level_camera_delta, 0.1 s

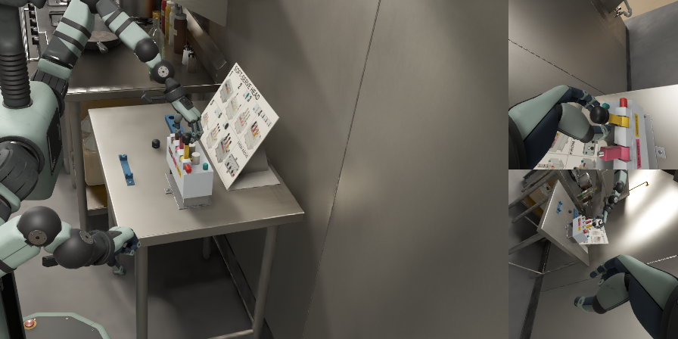R -180 836 869, 32 93 20, 21 -27 94, 28, tips 13 11 104, 13 67 106, 5 37 62, -8 34 55. L -111 868 1434, -1 100 0, -90 -1 45, 34, tips 13 -16 104, 20 -62 106, 5 -62 105, -8 -34 55. Base. Camera 1954, 6 56 83, 99 -10 0

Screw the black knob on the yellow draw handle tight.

R500500500500500500501t500500500i500499500m500500499r500500500 L502500500501446500499t500500500i500499500m500500500r500500500 B500500500
